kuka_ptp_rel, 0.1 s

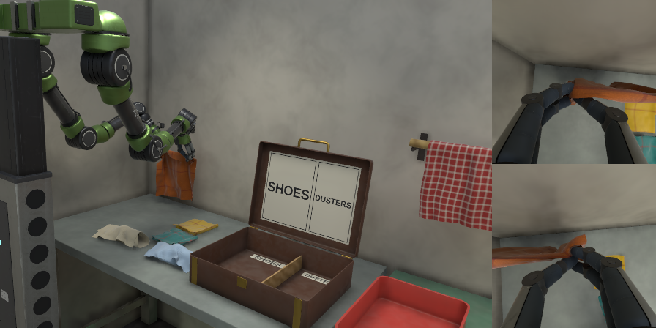R joints -17 32 77 32 -77 99, 716 12 1071, 41 -1 -91, 0 -100 1, 0, tips 0 -4 144, 12 4 147, -12 2 145. L joints 6 28 83 42 -91 84, 716 206 1069, 41 0 -91, 0 -100 0, 0, tips 0 6 144, 12 -7 146, -12 -10 145. Torso joints 757. Base. Camera -780 -1379 1532, 80 56 -23, 58 -81 5

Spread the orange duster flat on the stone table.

; hold
